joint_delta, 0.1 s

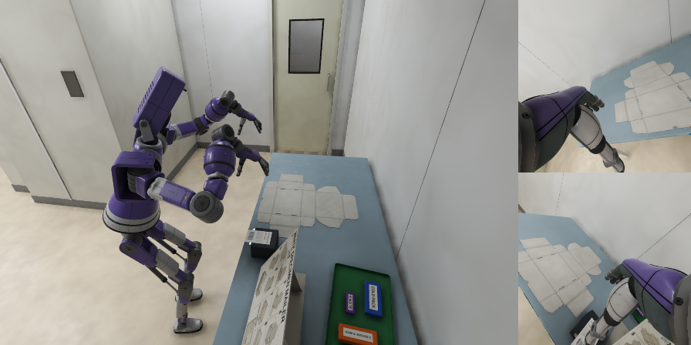R joints 99 43 -50 120 62 -108 60, 480 -145 360, 0 0 -100, 100 0 0, 96, tips 15 -12 123, 21 106 124, 4 106 125, -13 107 122. L joints 85 51 -30 106 58 -102 32, 526 279 356, 0 0 -100, -100 0 0, 96, tips 15 12 123, 21 -106 124, 4 -106 125, -12 -107 122. Torso joints 476. Base. Camera 371 -1135 995, 12 83 -54, 99 -16 -4

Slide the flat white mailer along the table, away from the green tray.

R502497498498499498501500 L500501501498501502498500 B508517490
